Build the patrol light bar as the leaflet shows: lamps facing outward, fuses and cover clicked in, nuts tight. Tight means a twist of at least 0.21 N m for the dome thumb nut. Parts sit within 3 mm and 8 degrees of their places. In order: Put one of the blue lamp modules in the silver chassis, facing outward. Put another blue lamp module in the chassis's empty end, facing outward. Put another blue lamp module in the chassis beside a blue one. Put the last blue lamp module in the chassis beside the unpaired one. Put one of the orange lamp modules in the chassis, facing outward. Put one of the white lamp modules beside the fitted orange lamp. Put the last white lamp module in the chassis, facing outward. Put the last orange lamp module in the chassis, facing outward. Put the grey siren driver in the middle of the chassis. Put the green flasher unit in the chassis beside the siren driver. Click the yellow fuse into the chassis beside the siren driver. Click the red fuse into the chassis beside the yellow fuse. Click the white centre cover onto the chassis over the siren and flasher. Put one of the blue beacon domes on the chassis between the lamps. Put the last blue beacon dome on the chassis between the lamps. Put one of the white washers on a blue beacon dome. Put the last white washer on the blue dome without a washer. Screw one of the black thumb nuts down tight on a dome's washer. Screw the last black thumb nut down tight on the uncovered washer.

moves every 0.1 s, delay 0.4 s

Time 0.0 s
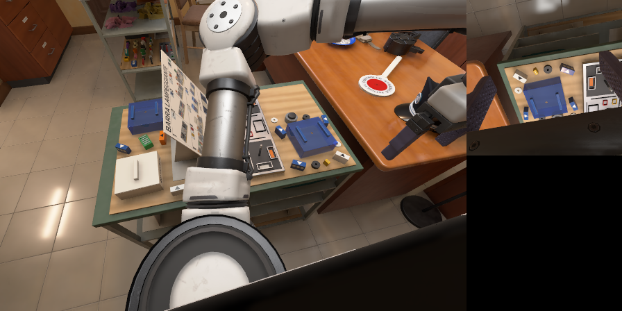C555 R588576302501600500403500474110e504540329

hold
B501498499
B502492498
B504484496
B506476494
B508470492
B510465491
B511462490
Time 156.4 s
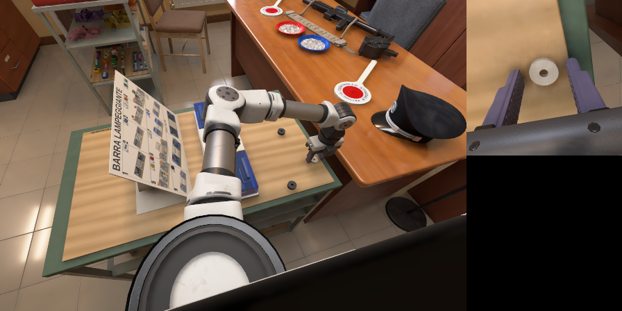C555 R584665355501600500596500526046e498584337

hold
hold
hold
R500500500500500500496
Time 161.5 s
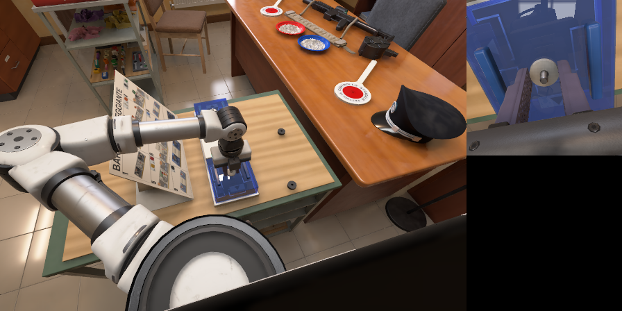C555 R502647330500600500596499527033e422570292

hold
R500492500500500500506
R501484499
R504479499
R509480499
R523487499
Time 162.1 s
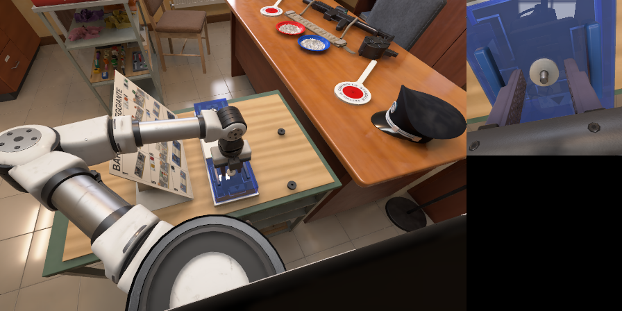C555 R502646330501600500596499527042e422570292

R538495498
R553499496
R563501495
R568507495
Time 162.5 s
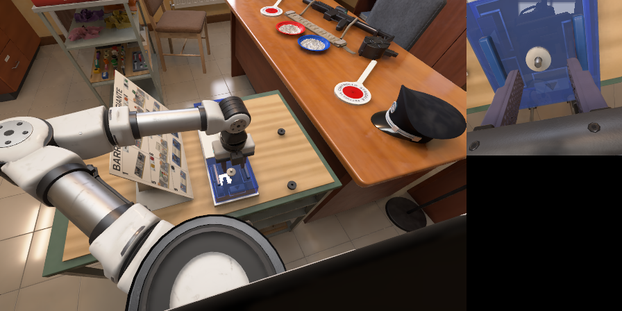C555 R505639330500600501596499527048e423566293

R568516495e560516549
R563529495
R555538496
R539534497
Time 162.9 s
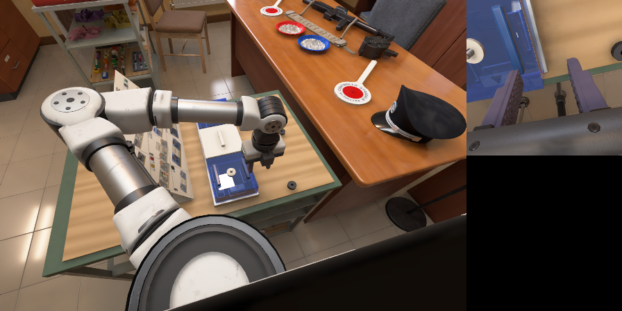C555 R531640328500600500596500527048e443567316

R524524498
R511512500
R503505500
hold
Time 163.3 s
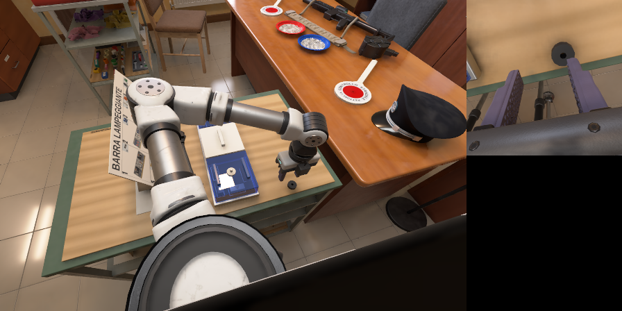C555 R554652326500600500596500527048e465576330

hold
R500506500
R500513500
R500518500
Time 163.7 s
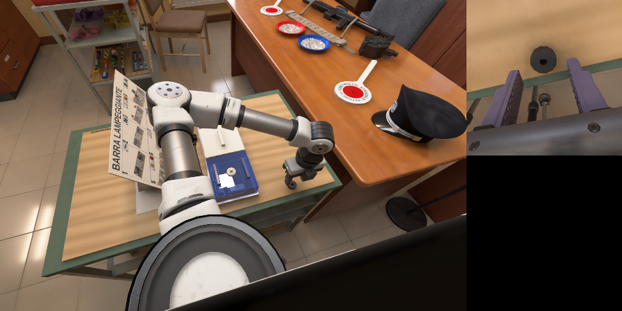C555 R557655326500600500596500527048e468578331

R499518500
R499514500
R500509500500500500460
R500505500500500500460
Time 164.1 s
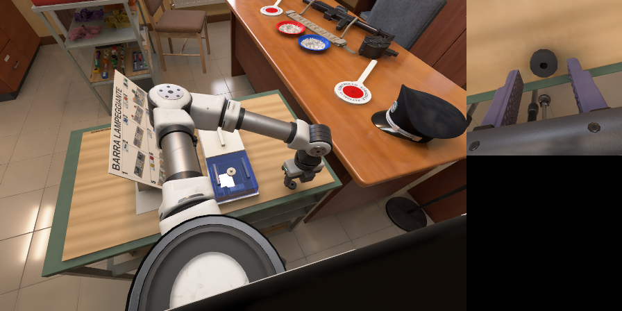C555 R557660326501600500596500527048e469580331

R500503500500500500460
R500502500500500500460
R500501500500500500469
hold
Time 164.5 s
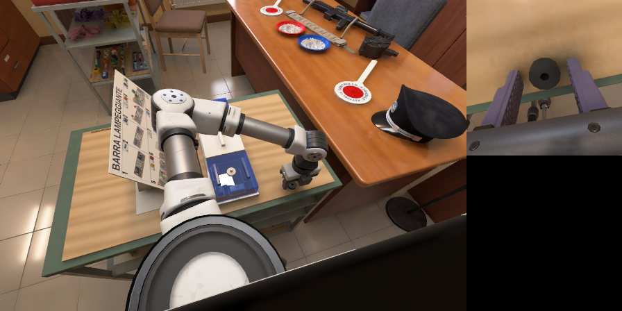C555 R557664326500600500596500527045e469583331

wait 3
R500494500
R500484500
R497469500500498500500
R491457500500495500500
R478450502500488500500
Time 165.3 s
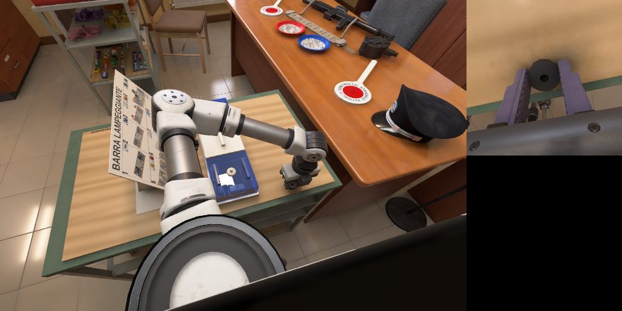C555 R557664326500600500596500527031e469582332

R465449503500480500500
R450456504499471500500
R439465504499465501500
R433480504499462501500e440488453
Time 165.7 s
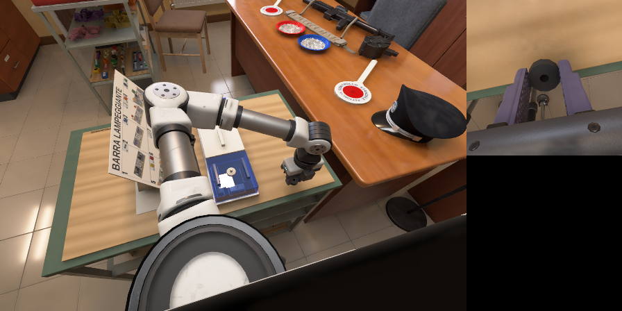C555 R554650326501600500595499531031e463573329

R432491504500461500500e444494447
R438498504500464500500e452498448
R447500504500469501500
R462501503499478501500
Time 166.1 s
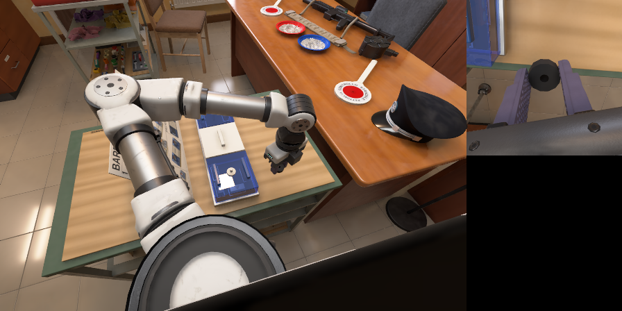C555 R533633328501600500573499568031e440564314

R476500502500487500500
R489500501500494500500
hold
hold
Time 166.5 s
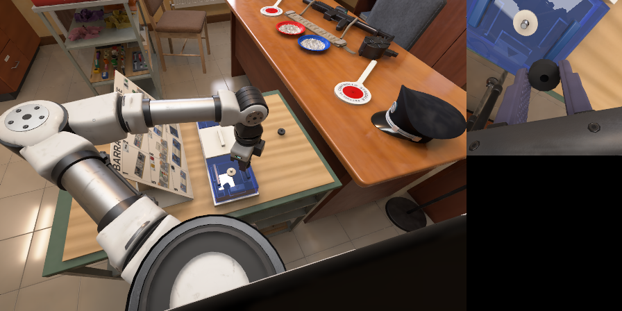C555 R509633329501600500533499594031e424564295

R500500500
hold
R498504500
R496508501
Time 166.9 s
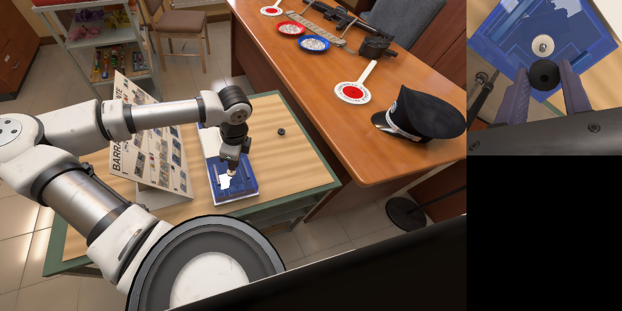C555 R504633330501600500525500597031e422564292

R495513501
R495516502
R497515501
R498512501
R499509500
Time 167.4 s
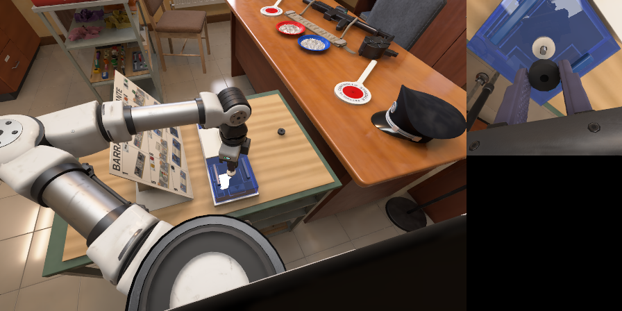C555 R503635330501600500526500597031e422565291

R500508500
R500508500
R500508500
R500505500
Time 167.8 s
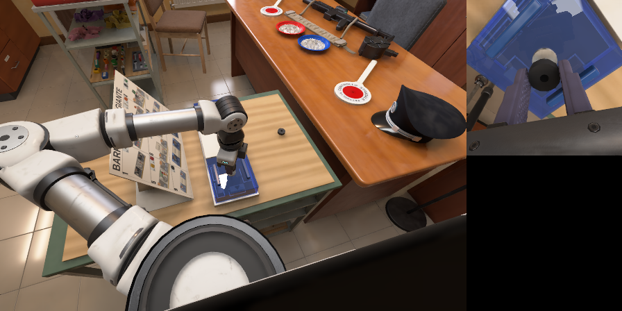C555 R502641330501600500526500597031e421568291

R500502500500502500500
R500501500500516500500
R500501500500532500500
R500501500500545500500
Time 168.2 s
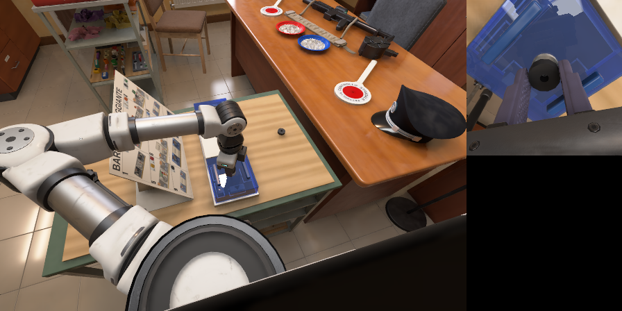C555 R502644330500600500526500597031e421569292

R500501500500553500500
R500501500500557500500e500500500
R500501500500558500500
R500501500500558500500
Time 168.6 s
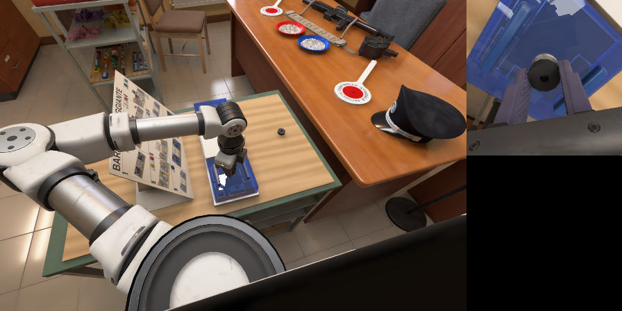C555 R502644330500600500553500585031e422568292

R499501500500558500500
R499500500500558500500
R499500500500558500500
R499500500500557500500
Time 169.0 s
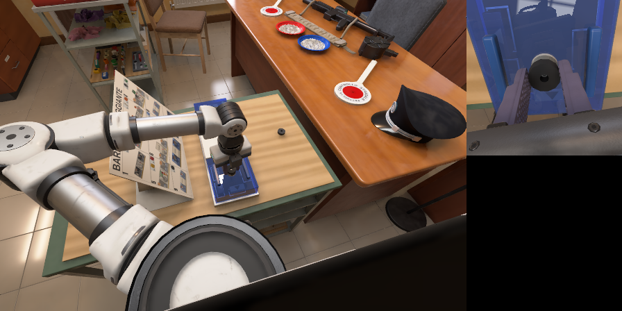C555 R502644330500600500598499521031e422568292

R499500500500557500500e499500499
R499500500500557500500
R499500500500558500500
R499500500500558500500
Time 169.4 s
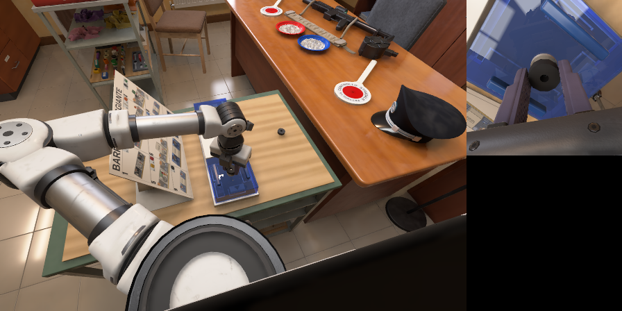C555 R502644330501600500581500442031e422566292

R499500500500557501500
R499500500500557501500
R499500500500557500500e501499500
R499500500500557500500
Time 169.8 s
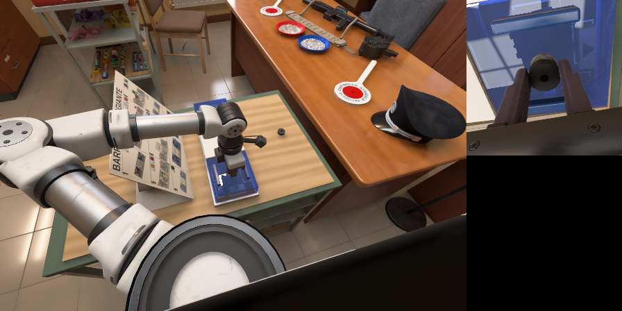C555 R502644330501600500513500401031e422565292

R499499500500557501500
R499499501500558500500
R499499501500558500500e499501499
R499499501500557501500
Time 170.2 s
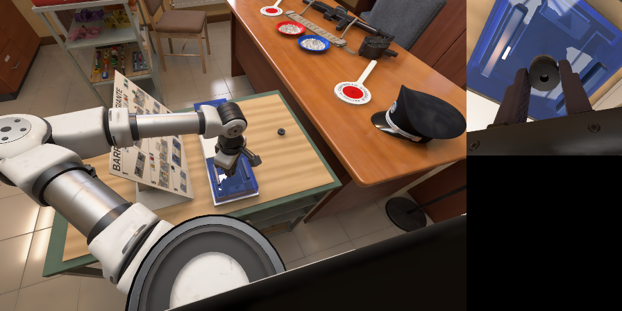C555 R502644330501600500437501423031e422564292

R499499501501557500500
R499499501501557500500
R499499501500556501500
R499499501500548501500
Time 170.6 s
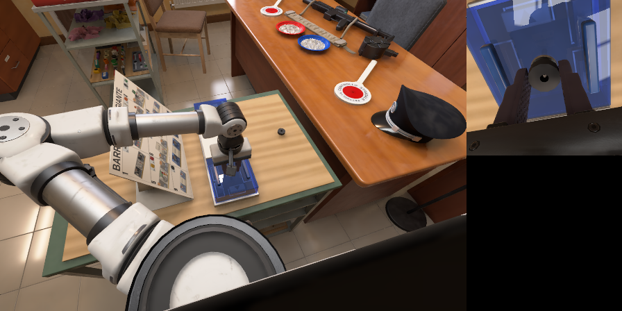C555 R502644330501600500400501494031e422564292

R500499501501537500500
R500499501501521500500
hold
hold
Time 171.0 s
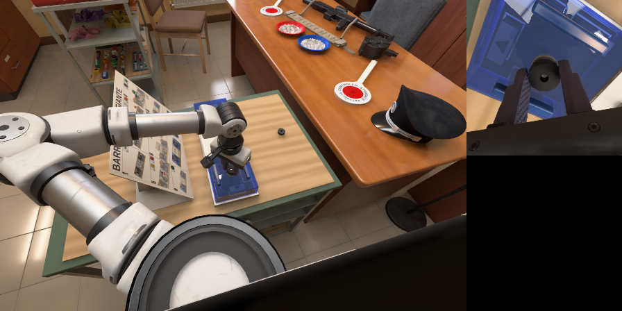C555 R502644330500600500426501567031e423563292

hold
R500499500500500500510
R500499500500500500508
hold
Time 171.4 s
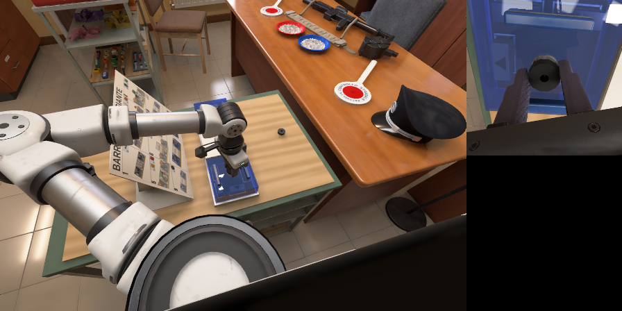C555 R502644330501600500446500584031e423563292

hold
hold
hold
R500500500500492500500
R500500500500476500500
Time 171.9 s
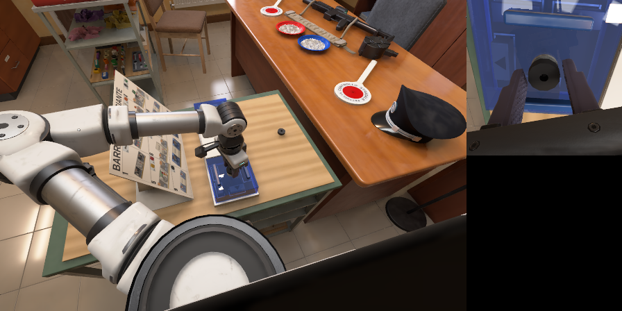C555 R502644330501600500446500584039e423563292

R500500500500461500500e500503500
R500500500500450500500
R500500500500444500500
R500500500500442500500
R500500500500443500500e501503501
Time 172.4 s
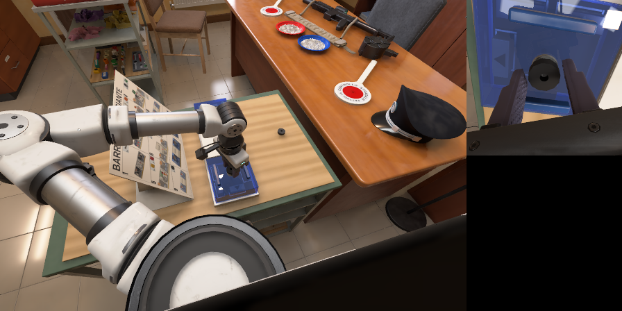C555 R502644330501600500429500570039e423563292

R500500500500443500500
R500500500500442500500
R500500500500442500500
R500500500500442500500
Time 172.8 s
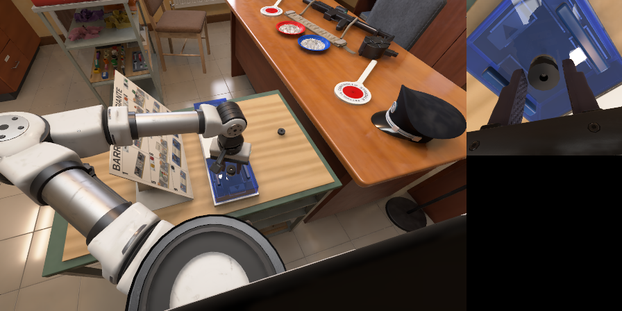C555 R502644330500600500400500499039e423564292

R500500501500443500500
R500500500500443500500e500504500
R500500500500442500500
R500500500500442500500
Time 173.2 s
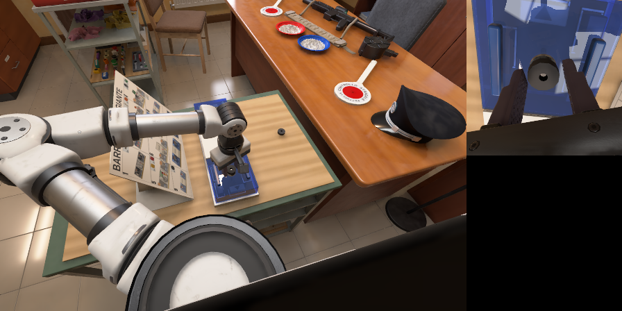C555 R502644330500600500433500426039e422564292

R500500500501442500500
R500500500501443500500
R500500500500443500500e498505499
R500500500500442500500
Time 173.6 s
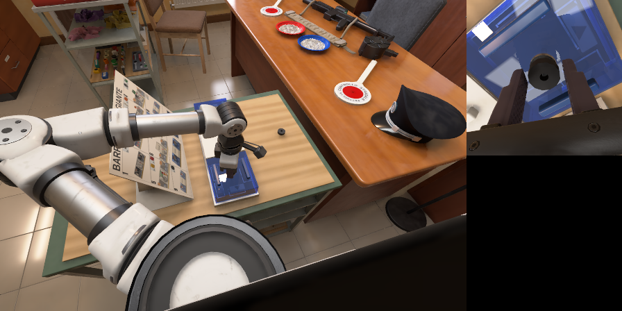C555 R502644330500600500510500400039e422565292

R500500500500442500500
R500500500500443500500
R500500500500442500500
R500500500500442500500
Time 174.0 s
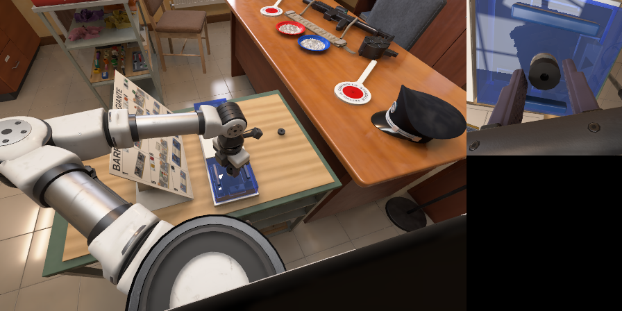C555 R502644330500600500580500439039e422567292

R500500500500442500500
R500500500500448500500
R500500500500457500500
R500500500500471500461
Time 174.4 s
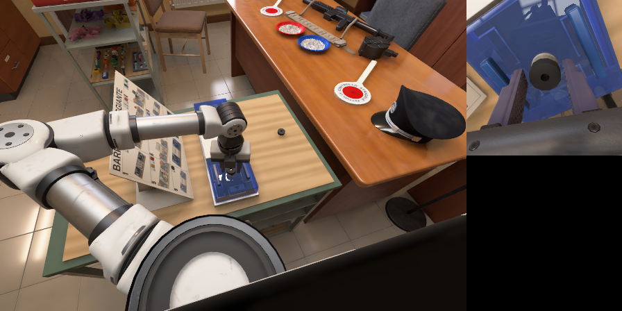C555 R502644330500600500598500518039e422567292

R500500500500486500500
hold
hold
hold
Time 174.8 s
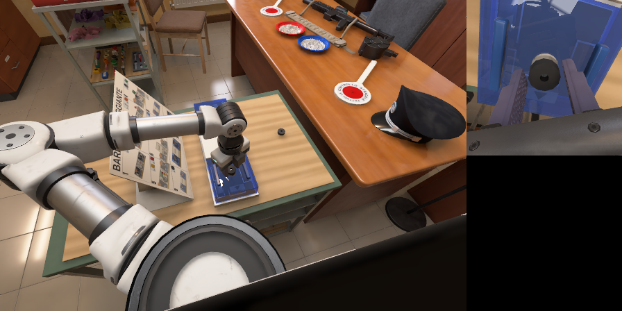C555 R502644330501600500564500576039e422568292

hold
R500500500500509500500
R500500500500524500500e500502500
R500500500500540500500
R500500500500550500500
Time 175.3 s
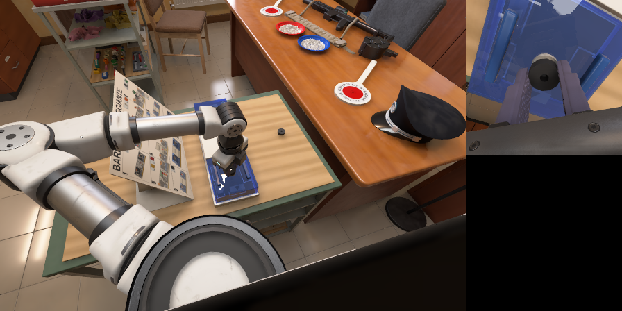C555 R502644330501600500559500581029e422568292

R500500500500556500500
R500500500500557500500
R500500500500558500500
R500500500500558500500
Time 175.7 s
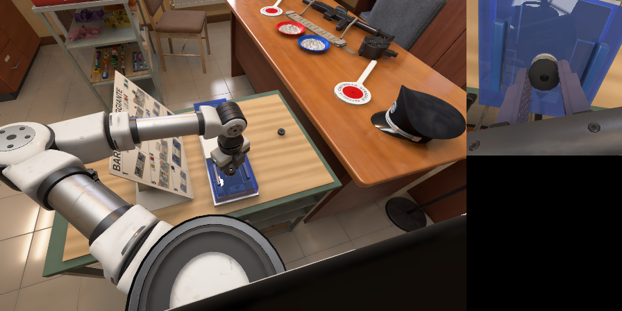C555 R502644330501600500586499551029e422568292

R500500500500558500500e500500500
R499500500500558500500
R499500500500558500500
R499500500500557500500
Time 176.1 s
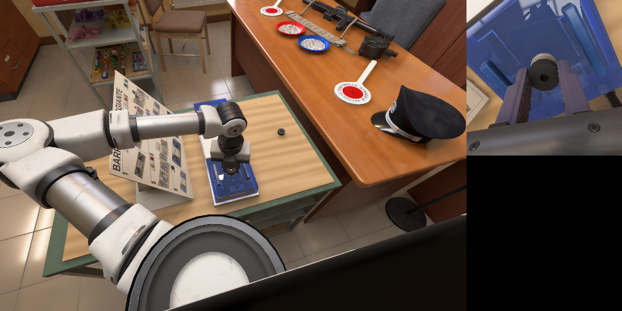C555 R502644330501600500596500472029e422566292

R499500500500557500500
R499500500500558500500
R499500500500558500500e501499500
R499500500500558500500
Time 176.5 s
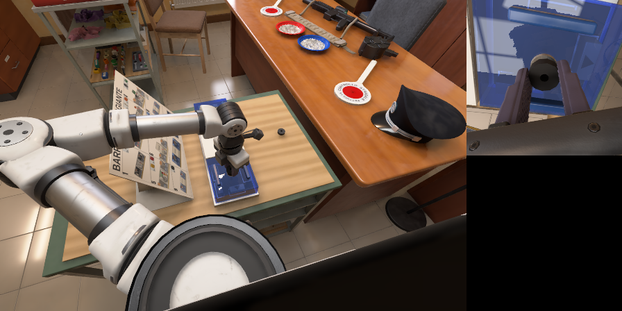C555 R502644330501600500544500410029e422565292

R499500500500558500500
R499500501500558500500
R499500501500557500500
R499500501500557500500
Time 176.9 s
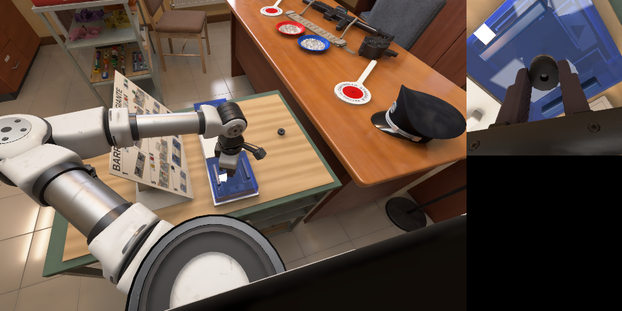C555 R502644330501600500473500404029e422565292

R499500501500558500500e500501500
R499500501500558500500
R499500501500558500500
R500500501500557500500
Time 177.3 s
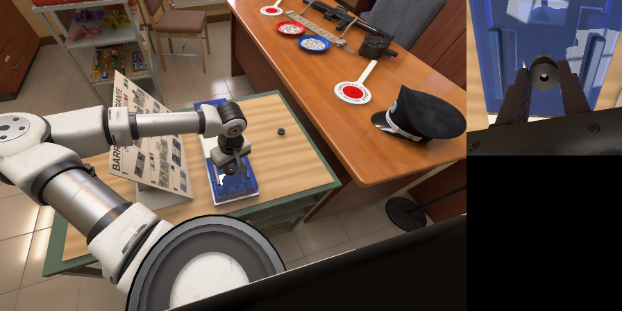C555 R502644330501600500407501464029e423563292

R500500501500552500500
R500500501500543500500
R500500501500529500500
R500500501500514500500
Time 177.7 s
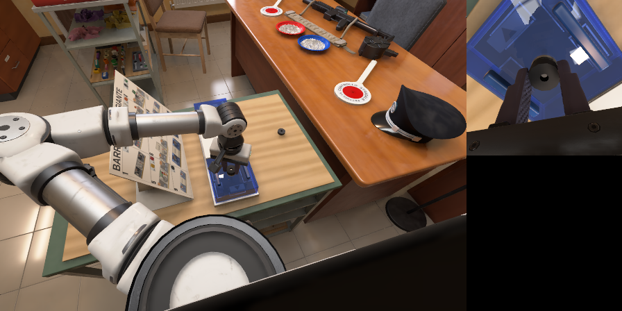C555 R502644330501600500410501544029e423563292

hold
hold
R500500501500500500510
hold
